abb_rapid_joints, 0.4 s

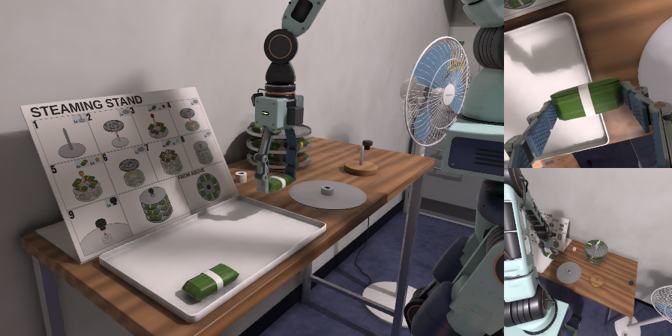R joints -31 35 -3 115 4 30 32, 415 211 88, 0 1 -100, -12 -99 -1, 89. Torso joints 403. Base. Camera 11 917 379, 53 -79 -31, -83 -56 1
MoveAbsJ [-30.8,34.8,-2.8,115.2,3.7,29.9,32.3], vmax, fine, tool0;
g_MoveTo 88.8;
Set_torso [403.0];
Set_base [0.0,0.0,0.0];

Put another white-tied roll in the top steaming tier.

MoveAbsJ [-18.0,30.8,-3.0,115.5,2.8,33.9,20.0], vmax, fine, tool0;
g_MoveTo 84.3;
